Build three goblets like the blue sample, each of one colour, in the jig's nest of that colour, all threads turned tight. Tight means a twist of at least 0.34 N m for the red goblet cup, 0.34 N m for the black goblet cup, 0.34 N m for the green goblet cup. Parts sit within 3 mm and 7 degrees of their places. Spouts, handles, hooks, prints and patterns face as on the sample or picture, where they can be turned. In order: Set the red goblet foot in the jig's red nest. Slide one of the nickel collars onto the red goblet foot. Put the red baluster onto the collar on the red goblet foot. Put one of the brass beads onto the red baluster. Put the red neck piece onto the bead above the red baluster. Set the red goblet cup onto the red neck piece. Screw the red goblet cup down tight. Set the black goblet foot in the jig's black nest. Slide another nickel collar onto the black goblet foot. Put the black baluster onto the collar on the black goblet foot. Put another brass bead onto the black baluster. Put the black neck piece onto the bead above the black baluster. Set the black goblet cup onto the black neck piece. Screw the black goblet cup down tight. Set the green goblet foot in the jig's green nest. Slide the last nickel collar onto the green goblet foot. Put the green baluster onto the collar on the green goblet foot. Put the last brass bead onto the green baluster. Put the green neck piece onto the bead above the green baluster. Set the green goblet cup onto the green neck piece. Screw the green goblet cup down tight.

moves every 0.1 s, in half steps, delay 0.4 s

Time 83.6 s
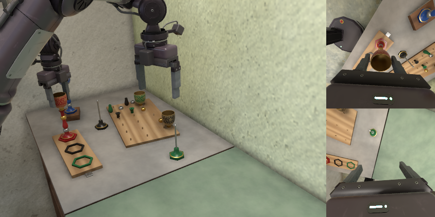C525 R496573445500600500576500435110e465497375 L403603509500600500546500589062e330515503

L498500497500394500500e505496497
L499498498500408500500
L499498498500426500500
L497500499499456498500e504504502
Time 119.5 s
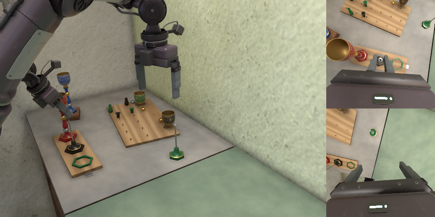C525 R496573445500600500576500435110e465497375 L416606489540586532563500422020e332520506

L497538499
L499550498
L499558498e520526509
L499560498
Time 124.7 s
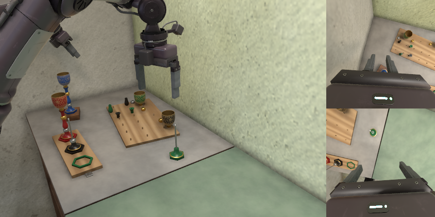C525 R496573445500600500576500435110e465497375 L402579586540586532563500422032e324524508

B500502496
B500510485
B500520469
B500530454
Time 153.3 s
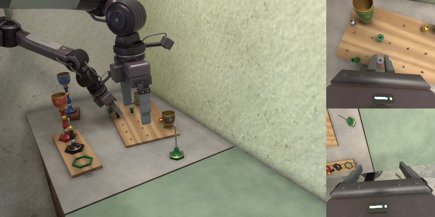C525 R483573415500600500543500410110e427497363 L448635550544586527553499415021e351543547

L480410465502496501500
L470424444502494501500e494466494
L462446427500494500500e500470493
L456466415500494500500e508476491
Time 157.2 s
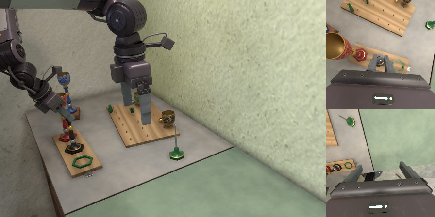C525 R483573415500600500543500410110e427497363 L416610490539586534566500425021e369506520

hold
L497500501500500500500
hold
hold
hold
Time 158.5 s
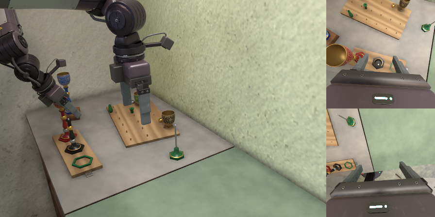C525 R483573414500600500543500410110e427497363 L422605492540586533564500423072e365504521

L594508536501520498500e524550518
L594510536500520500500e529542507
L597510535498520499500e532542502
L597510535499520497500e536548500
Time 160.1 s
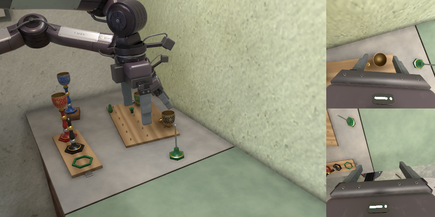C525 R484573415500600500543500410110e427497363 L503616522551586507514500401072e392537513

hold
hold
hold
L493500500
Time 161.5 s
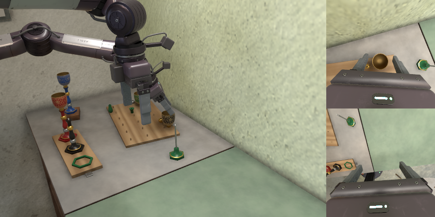C525 R483573415500600500543500410110e427497363 L504623522551586507513500401072e394545511

L494502498
hold
hold
hold
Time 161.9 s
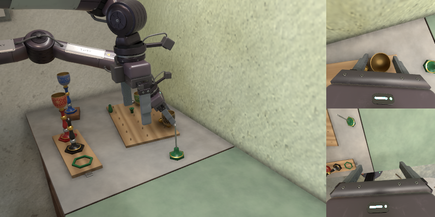C525 R483573415500600500543500410110e427497363 L504632523551586507513500401072e395550509

hold
hold
L494496498
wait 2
L494498501
L494498501500500500476
hold
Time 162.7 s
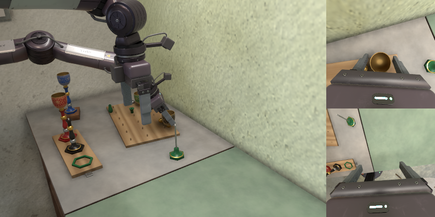C525 R483573415500600500543500410110e427497363 L504633522551586507513500401072e395551509

hold
hold
hold
hold
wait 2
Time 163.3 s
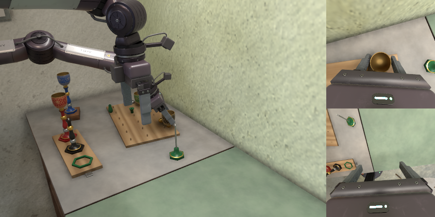C525 R483573415500600500543500410110e427497363 L504632522551586507513500401053e395550509

L496474499
L491448499
L469432492500504500500
L442432478500510500500
L419444470500514500500
L405462463500516500500
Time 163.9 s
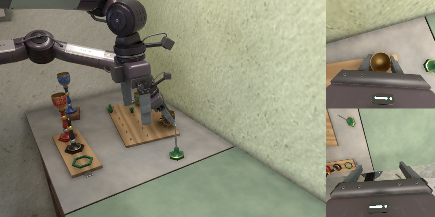C525 R484573415500600500543500410110e427497363 L504631522551586507513500401052e395549510

L401472461499518502500
L402472459497518501500e432466548
L401474458499518502500
L400474460500518500500
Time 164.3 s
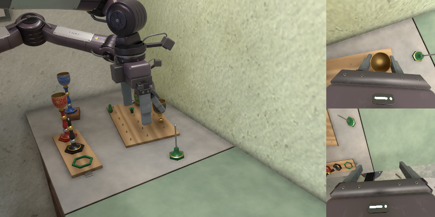C525 R483573415500600500543500410110e427497362 L493617518552586504507500400052e385535522

L400472460500518500500
L400472460499516502500
L401472458499516502500e434486523
L401474461500518500500e432488519
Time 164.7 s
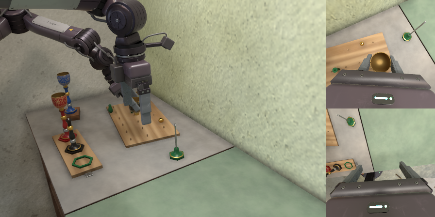C525 R483573415500600500543500410110e427497363 L472611509552586497494500400052e368527535

L401474458500518500500
L401474458499518502500
L401474461501518503500
L407478462501516503500
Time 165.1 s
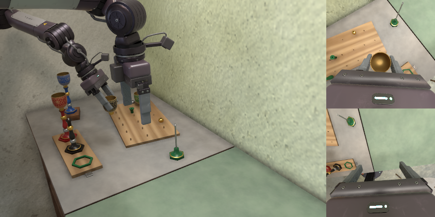C525 R483573415500600500543500410110e427497363 L453605501551585491483500402052e351524542

L431492471499512502500
L456508480499508502500e475510505
L478508490e490502501
hold
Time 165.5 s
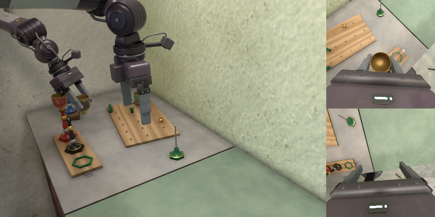C525 R483573415500600500543500410110e427497363 L428599491549585484468500405052e335525546

L498500499500500500500
hold
hold
L497502498
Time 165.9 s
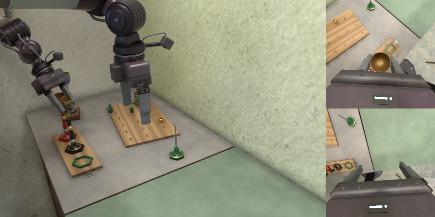C525 R483573415500600500543500410110e427497363 L418599487548586480462500408052e328527547

L498504499
L498508499
L499510497500502500500
L498508496500514500500
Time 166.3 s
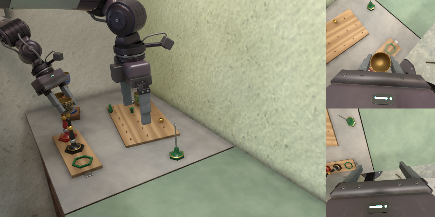C525 R483573415500600500543500410110e427497363 L418599487548586480462500408052e327527547

L498504496500528500500
L496500495500540500500
L493500496501550498500
L493500496500562500500e510496499
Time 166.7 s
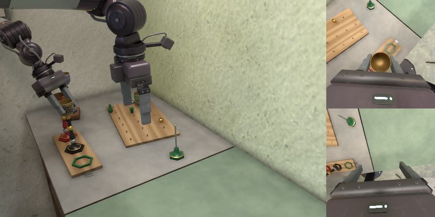C525 R483573415500600500543500410110e427497363 L418601487547586480462500408052e328528547

L492500494500572500500e528484494
L490500493501580498500e542476492
L490500493501584498500e562468483
L491500496500582500500e574474482
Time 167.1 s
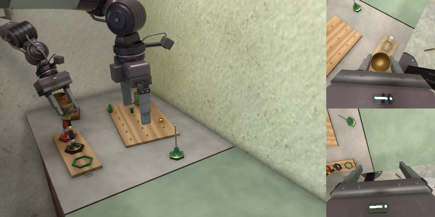C525 R483573415500600500543500410110e427497363 L417602486540586467436500423052e327530548

L489500498500576500500e578478477
L489500498501566498500
L491500499501556498500
L493500500501544498500
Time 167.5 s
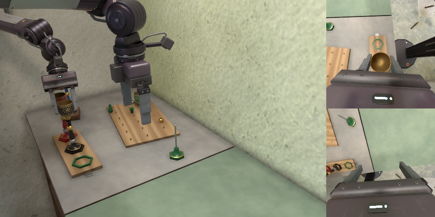C525 R483573415500600500543500410110e427497363 L416602485514585450404500472052e335525546

L494500501501534498500
L497500501501520498500
hold
hold
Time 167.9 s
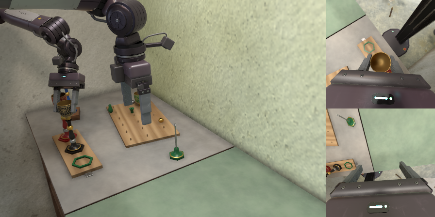C525 R483573415500600500543500410110e427497363 L414602485488585449403500523051e349519540

hold
L498500499500500500520
hold
hold
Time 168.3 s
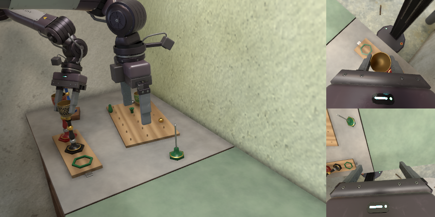C525 R483573415500600500543500410110e427497363 L414602485480586453408500539051e354516537

hold
hold
hold
hold
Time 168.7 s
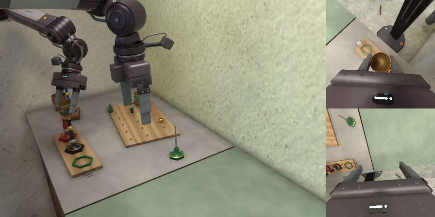C525 R483573415500600500543500410110e427497363 L414602485480586452408500539051e354516537

hold
hold
hold
L500500500
hold
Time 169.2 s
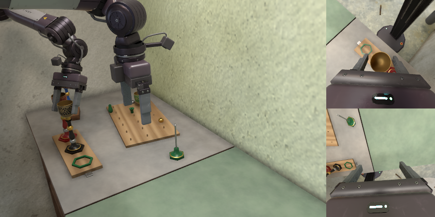C525 R483573415500600500543500410110e427497363 L414602485480586452408500539071e354516537

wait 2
L502498497503470499500
L505500496507438497500
L505500503514418497500
L506500506523406501500
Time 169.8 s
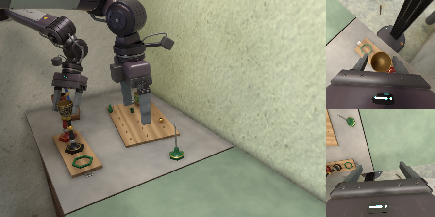C525 R483573415500600500543500410110e427497363 L414602485480586452408500539071e354516537

L504500508529402507500e482494502
L503500507532402514500e517472485
L500500507530402520500
L496502507526400527500
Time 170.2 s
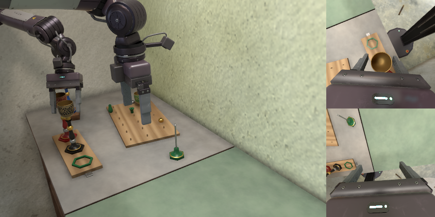C525 R483573415500600500543500410110e427497363 L415602485500589454400500500071e344522543

L494500506517400528500e569468457
L492500504512402525500e560478461
L492498502507402519500e540480469
L493498500501400510500e521486480
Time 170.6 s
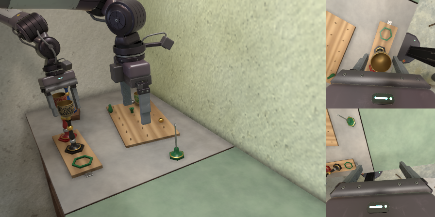C525 R483573415500600500543500410110e427497363 L416602487514598486434499425071e345518541

L494498501499400504500
L496500499499400502500e508500496
L498500499500400500500e503492492
L498498499500402500500
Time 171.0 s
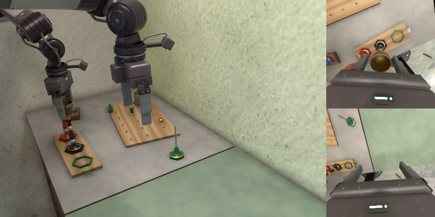C525 R484573415500600500543500410110e427497363 L415603488502600500495500400071e357513533

L498498499500402500500e507510504
L498500499500400500500e501494498
L498500499500400500500
L498498499500402500500e503506502
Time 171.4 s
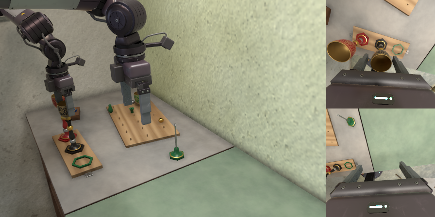C525 R483573415500600500543500410110e427497363 L415603488500600500573500431071e358512532

L498498499500402500500e503504502
L497500501500402500500e501494496
L497500501500400500500
L498498499500400500500e505508503
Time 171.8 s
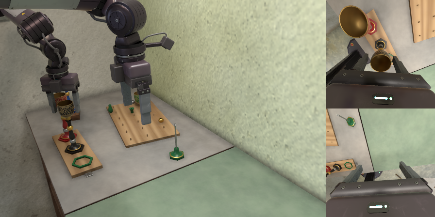C525 R483573415500600500543500410110e427497363 L415603488500600500600500491071e358512532

L498498499500402500500e504498498
L498500499500402500500e502492494
L498500499500402500500
L498498499500404500500e504510505
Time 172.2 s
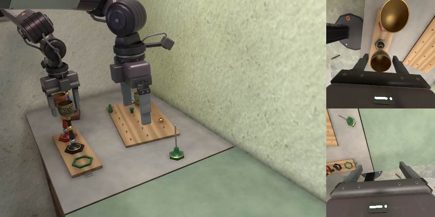C525 R483573415500600500543500410110e427497363 L415603488500600500572500569071e358512532

L498498499500416500500
L497500501500436500500
L497500501500466500500
L497498498500490500500
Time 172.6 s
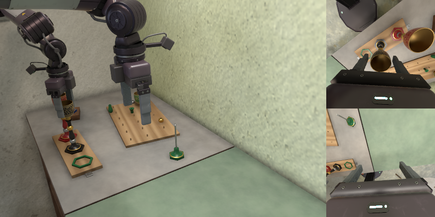C525 R483573415500600500543500410110e427497363 L415603488500600500514500599071e359512532

L497498498
hold
L497500501500500500475
hold
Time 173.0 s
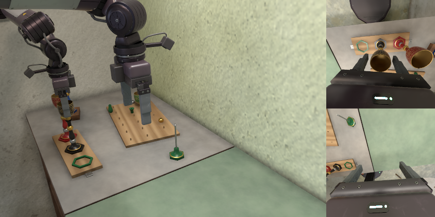C525 R483573415500600500543500410110e427497363 L415603488500600500466500594071e359514533

hold
hold
hold
hold
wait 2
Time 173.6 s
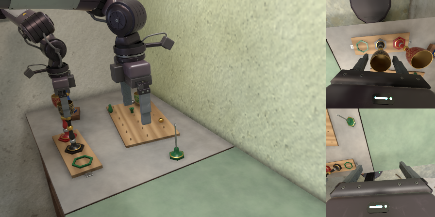C525 R483573415500600500543500410110e427497363 L415603488500600500466500594067e359514533

L498498499500500500494
hold
L498498499498506499500
L498498499499532497500
L498498499501564498500e500488493
L498498499500586500500
L498498499500600500500e498484492
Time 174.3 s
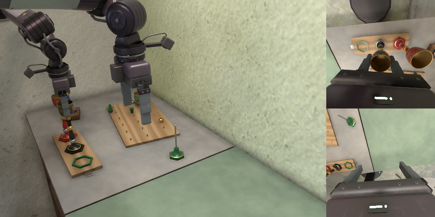C525 R483573415500600500543500410110e427497363 L415603488499600500466500594052e359514533

L497498498500606500500
L497498498500608500500e498484489
L498498499500608500500
L498498499500608500500e498484489
